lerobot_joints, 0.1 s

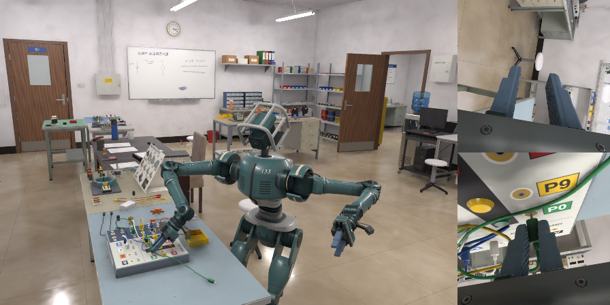R joints 94 37 -117 100 -139 76 -70, 580 -239 73, 62 -36 -70, 50 87 0, 12. L joints 95 122 -97 126 -106 20 -92, 397 502 233, 93 1 -35, 34 -25 90, 30. Torso joints 354. Base. Camera 1543 797 846, -81 -54 -23, -56 83 2
{"right_j1.pos": 94.4, "right_j2.pos": 36.6, "right_j3.pos": -116.5, "right_j4.pos": 100.4, "right_j5.pos": -138.5, "right_j6.pos": 75.7, "right_j7.pos": -70.2, "right_grip.pos": 11, "left_j1.pos": 95.0, "left_j2.pos": 122.1, "left_j3.pos": -97.3, "left_j4.pos": 126.0, "left_j5.pos": -106.0, "left_j6.pos": 20.3, "left_j7.pos": -92.0, "left_grip.pos": 27, "t1.pos": 354.0, "forward.pos": 0.0, "left.pos": 0.0, "turn_left.pos": 0.0}

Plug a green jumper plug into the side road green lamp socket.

{"right_j1.pos": 93.7, "right_j2.pos": 36.4, "right_j3.pos": -116.7, "right_j4.pos": 99.9, "right_j5.pos": -139.0, "right_j6.pos": 75.1, "right_j7.pos": -69.8, "right_grip.pos": 0, "left_j1.pos": 95.0, "left_j2.pos": 122.0, "left_j3.pos": -97.3, "left_j4.pos": 125.9, "left_j5.pos": -106.1, "left_j6.pos": 20.4, "left_j7.pos": -91.9, "left_grip.pos": 27, "t1.pos": 353.9, "forward.pos": -0.2, "left.pos": -0.1, "turn_left.pos": 0.0}
